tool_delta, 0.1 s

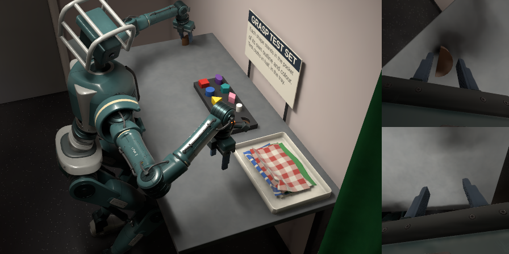R 99 1083 1073, -2 100 2, 49 2 -87, 65. L -21 1211 2125, 14 96 23, 85 0 -53, 45. Base. Camera 1247, 0 66 75, 100 0 0

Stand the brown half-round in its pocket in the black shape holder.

R500500500 L500500500500500500460 B500500500
